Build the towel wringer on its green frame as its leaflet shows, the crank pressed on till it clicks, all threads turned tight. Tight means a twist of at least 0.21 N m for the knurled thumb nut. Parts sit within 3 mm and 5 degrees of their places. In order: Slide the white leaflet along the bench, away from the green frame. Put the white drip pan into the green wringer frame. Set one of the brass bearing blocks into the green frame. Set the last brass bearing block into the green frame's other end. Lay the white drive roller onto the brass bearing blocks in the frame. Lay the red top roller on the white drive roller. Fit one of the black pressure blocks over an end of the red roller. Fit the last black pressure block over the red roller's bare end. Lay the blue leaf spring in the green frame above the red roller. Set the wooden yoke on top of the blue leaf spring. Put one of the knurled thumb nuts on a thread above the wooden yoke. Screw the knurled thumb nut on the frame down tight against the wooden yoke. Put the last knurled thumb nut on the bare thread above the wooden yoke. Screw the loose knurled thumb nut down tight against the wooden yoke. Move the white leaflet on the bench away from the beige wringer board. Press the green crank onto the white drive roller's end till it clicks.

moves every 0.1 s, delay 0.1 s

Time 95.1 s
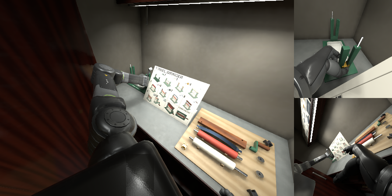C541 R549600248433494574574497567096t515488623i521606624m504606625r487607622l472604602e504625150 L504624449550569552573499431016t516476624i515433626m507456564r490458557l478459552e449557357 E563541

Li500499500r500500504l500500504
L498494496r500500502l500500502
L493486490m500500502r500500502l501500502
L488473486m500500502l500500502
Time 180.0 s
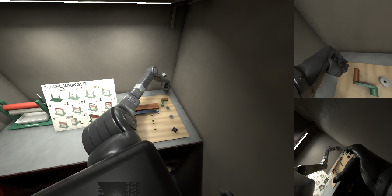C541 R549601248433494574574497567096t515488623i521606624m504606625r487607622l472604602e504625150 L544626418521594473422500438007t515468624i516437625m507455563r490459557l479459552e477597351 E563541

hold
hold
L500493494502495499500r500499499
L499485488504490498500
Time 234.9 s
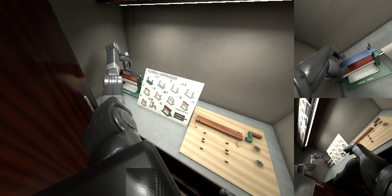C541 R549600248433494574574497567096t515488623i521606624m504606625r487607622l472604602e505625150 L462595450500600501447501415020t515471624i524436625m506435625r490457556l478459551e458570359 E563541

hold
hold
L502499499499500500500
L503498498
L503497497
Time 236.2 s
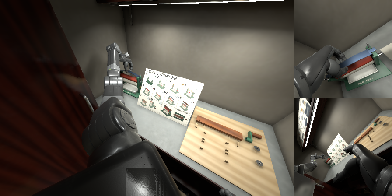C541 R549601248433494574574497567096t515488623i521606624m504606625r487607622l472604602e505625150 L463596450500600501446501416020t515471624i524436625m506435625r490457556l478459551e459572358 E563541

hold
hold
hold
L501499499
L501501499
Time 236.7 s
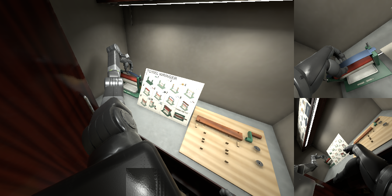C541 R549601248433494574574497567096t515488623i521606624m504606625r487607622l472604602e505625150 L463597450501600501446502416020t515471624i524436625m506435625r490457556l478459551e459573358 E563541

L501503499t502492499i499505499
L502505498
L502505499
L502505499
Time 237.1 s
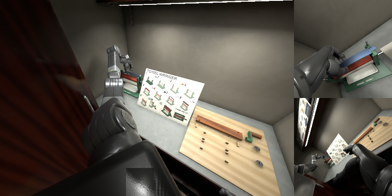C541 R549601248433494574574497567096t515488623i521606624m504606625r487607622l472604602e505625150 L463599450501600502446502416020t515471625i523436625m506435625r490457556l478459551e459574358 E563541

L502498499
hold
hold
hold
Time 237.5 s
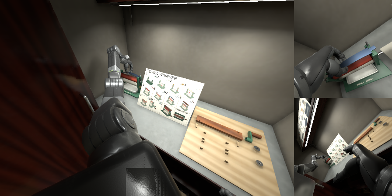C541 R549601248433494574574497567096t515488623i521606624m504606625r487607622l472604602e505625150 L463599450501600501446501416020t516471625i523436625m506436625r490457556l478459551e459574358 E563541

hold
Lt500492497
hold
L501499499t500492498i499504499m500503499
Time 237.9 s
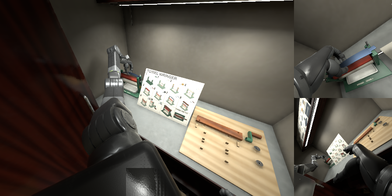C541 R549601248433494574574497567096t515488623i521606624m504606625r487607622l472604602e505625150 L463599450501600501446502416020t515471624i523436625m506436625r490457556l478459551e459574358 E563541

Lt500497500i500502500m500501500
Lt500500501i500499500m500499500
Lt501501500i500499500
Lt501502500i500498500m500498500
Lt500502500i500498500m500498500
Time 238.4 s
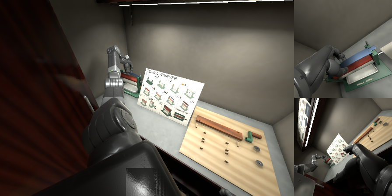C541 R549601248433494574574497567096t515488623i521606624m504606625r487607622l472604602e505625150 L463599450501600501446502416023t515472625i523434626m507434625r490457556l478459551e459574358 E563541

Lt500504500i500496500m500496500
Lt500508500i500492500m500492500r500502504l500500503
Lm500494500r500501503l500501503
Lm500496500r500502507l501502506
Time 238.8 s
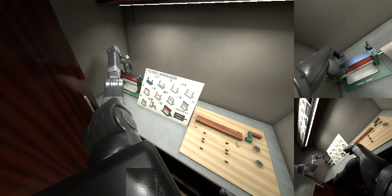C541 R549601248433494574574497567096t515488623i521606624m504606625r487607622l472604602e505625150 L463599450501600501446502416035t515478625i523428626m507428625r490458558l478459552e459574358 E563541

Lr500500504l501501504
Lr500500504l500500503
Lr500500502l500500502
L502490499r500500502
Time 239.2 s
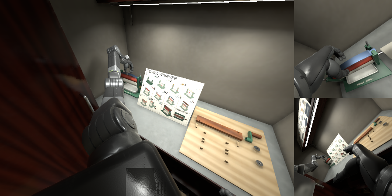C541 R549601248433494574574497567096t515488623i521606624m504606625r487607622l472604602e505625150 L463599450501600501446502416040t515481625i523426626m507426625r490459563l478460557e459574358 E563541

L502477499
L501469499r500500502l501500501
L502471498r500501501
L502481498r500501501
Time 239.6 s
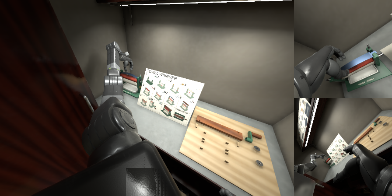C541 R549601248433494574574497567096t515488623i521606624m504606625r487607622l472604602e505625150 L463591450500600502446502416040t515481625i523426626m507426625r490459565l479460559e458568359 E563541

L502491499
hold
hold
hold
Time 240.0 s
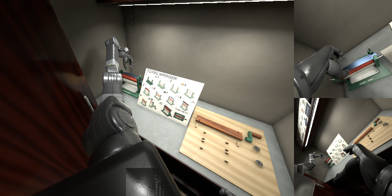C541 R549601248433494574574497567096t515488623i521606624m504606625r487607622l472604602e505625150 L463588450501600501446501416040t515481625i523426626m507426625r490460566l479460559e458566359 E563541

L513489491503501499500t500503500i500497500m500496500
L524479482506501497500t500509500i500491500m500491500
L534471473508502495500t500512500i500488500m500488500
L538468470509502495500
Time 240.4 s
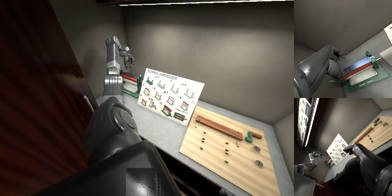C541 R550600248433494574574497567096t515488623i521606624m504606625r487607622l472604602e505625150 L468583446503600507445507417051t515486625i523420626m507420625r490460566l479460559e461576358 E563541

L543469468509502495500
L545472468507502495500
L548478468506502495500
L550483468505501495500
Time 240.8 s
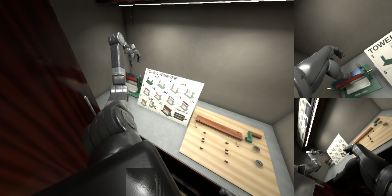C541 R549601248433494574574497567096t515488623i521606624m504606625r487607622l472604602e505625150 L484571434510598518444521420065t515493625i523413626m507413625r490460566l479460559e467586356 E563541

L553488467504501496500
L553491467503501497500
L554495467503501497500
L554498468502501497500
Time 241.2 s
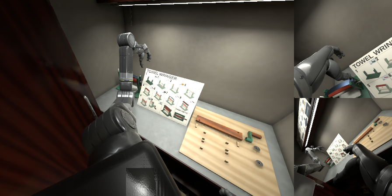C541 R549601248433494574574497567096t515488623i521606624m504606625r487607622l472604602e504625150 L504567422515596524445528422065t515493625i523413626m507413625r490460566l479460559e475593353 E563541

L554500468501501498500
L553501469501500498500
L554502468501500498500
L553501469501501497500
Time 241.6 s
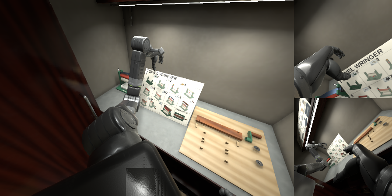C541 R549601248433494574574497567096t515488623i521606624m504606625r487607622l472604602e504625150 L525567409518595527446532422065t515493625i523413626m507413625r490460566l479460559e483598351 E563541

L553501469502501498500
L552501469502500498500e528506492
L553501469502500498500
L553501468501501498500
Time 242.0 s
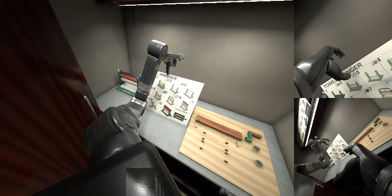C541 R549601248433494574574497567096t515488623i521606624m504606625r487607622l472604602e504624150 L545568397520594529446535423065t515493625i523413626m507413625r490460566l479460559e494600348 E563541

L553502468501501498500
L553502468501500498500
L552501469502500497500
L552501469
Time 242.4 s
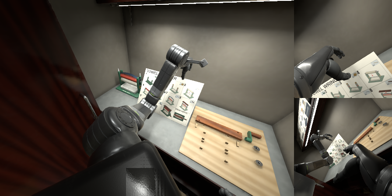C541 R549601248433494574574497567096t515488623i521606624m504606625r487607622l472604602e504625150 L565569384523593530447538424065t515493625i523413626m507413625r490460566l479460559e506601344 E563541

L553502468502501498500
L552502468
L551505468501500498500
L550509468500500499500
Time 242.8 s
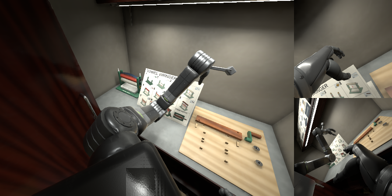C541 R549601248433494574574497567096t515488623i521606624m504606625r487607622l472604602e504625150 L586570372525591532447541425065t515493625i523413626m507413625r490460566l479460559e519600337 E563541

L548518468498500500500
L543525469497500502500
L537534470495500504500
L532540471493500505500e512508480
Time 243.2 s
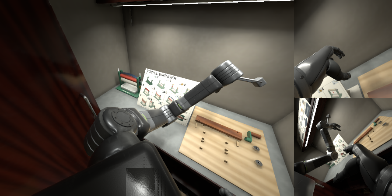C541 R549601248433494574574497567096t515488623i521606624m504606625r487607622l472604602e504625150 L603578360524592530447538424065t515493625i523413626m507413625r490460566l479460559e528601328 E563541

L524547474492499506500e504506490
L517551478491499507500e499507494
L512553481490499508500e496505498
L510555481489500508500e497507494
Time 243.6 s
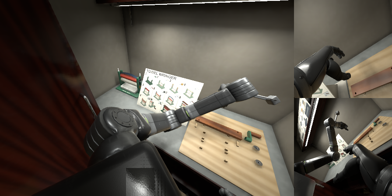C541 R549601248433494574574497567096t515488623i521606624m504606625r487607622l472604602e504625150 L612597349515597519445524420065t515493625i523413626m507413625r490460566l479460559e529604324 E563541

L508554483489500508500e497506496
L507554482489500508500e499505496
L506544486491499507500e500500501
L505532490494499505500e500498502
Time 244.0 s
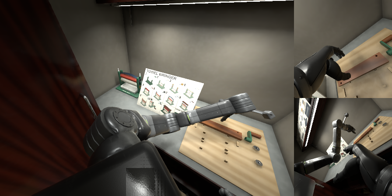C541 R549601248433494574574497567096t515488623i521606624m504606625r487607622l472604602e504625150 L615618341503600505444506417065t515493625i523413626m507413625r490460566l479460559e528605323 E563541

L503517495496500503500e500498503
L501506498498500501500
hold
hold
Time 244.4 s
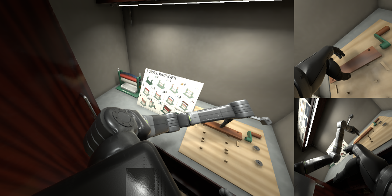C541 R549600248433494574574497567096t515488623i521606624m504606625r487607622l472604602e504625150 L616625339500600500444500417065t515493625i523413626m507413625r490460566l479460559e528605324 E563541

hold
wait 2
L498500501
hold
hold
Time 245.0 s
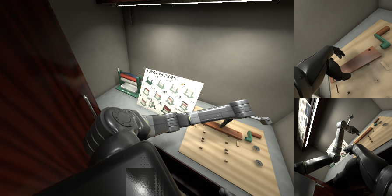C541 R549600248433494574574497567096t515488623i521606624m504606625r487607622l472604602e504625150 L615625339500600500444500417065t515493625i523413626m507413625r490460566l479460559e528605324 E563541

hold
L501509500
L501518500
L500525500
L500524500
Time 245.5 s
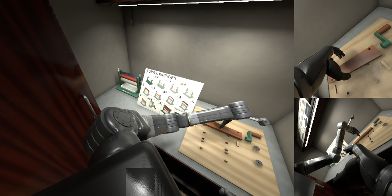C541 R549600248433494574574497567096t515488623i521606624m504606625r487607622l472604602e504625150 L615629340500600500444500417065t515493625i523413626m507413625r490460566l479460559e527607323 E563541

L500522500
L500517500
L500509500
L500503500
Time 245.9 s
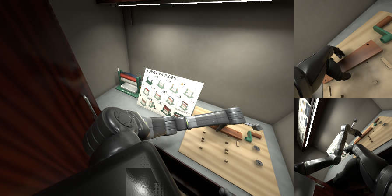C541 R549600248433494574574497567096t515488623i521606624m504606625r487607622l472604602e504625150 L615637340500600500444500417065t515493625i523413626m507413625r490460566l479460559e525609322 E563541

hold
hold
Lt500495500i500503500m500505500
hold
Li500503500m500505500
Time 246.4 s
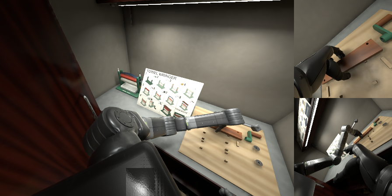C541 R549600248433494574574497567096t515488623i521606624m504606625r487607622l472604602e504625150 L616638340500600500444500417059t516490625i523415626m507417625r490460566l479460559e525609322 E563541

Lt499496500i500504500m500505500
Lt499496500m500505500
Li500504500m500505500
Lt500496500i500505500m499500500
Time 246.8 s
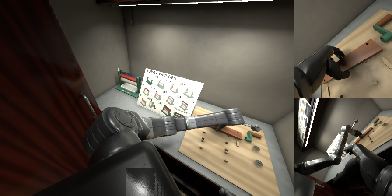C541 R549600248433494574574497567096t515488623i521606624m504606625r487607622l472604602e504625150 L616638340500600500444500417050t515486625i523419626m507422625r490460566l479460559e525609322 E563541

Lt500496500i500505500m500499500
Lt500501500i500505500
Lt501495499i500503499m500503499
Lt502481496i499510498m500510498r500500498l500500499
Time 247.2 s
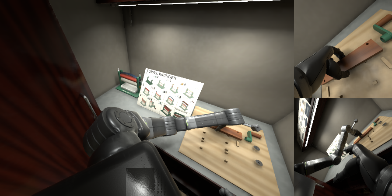C541 R549600248433494574574497567096t515488623i521606624m504606625r487607622l472604602e504625150 L616638340500600500444500417048t515486625i524423626m506422625r490460566l479460559e525609322 E563541

Lt503467492i499515497m499516496r500500497l500500497
Lt503465489i498518496m499516495
Lt503464489i498520496m499518495r500500497
L500491500r500500497l501499498
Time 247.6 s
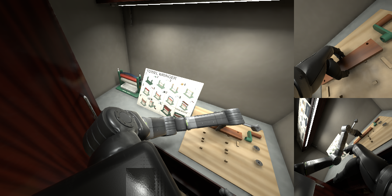C541 R549600248433494574574497567096t515488623i521606624m504606625r487607622l472604602e504625150 L615638340500600500444500417044t515482624i523423625m506424625r490460563l479460556e525609322 E563541

L500478500l501499498
L501468500500499499500r500500497l500499498
L500467500
L500476499500500500500r500499497l500500498
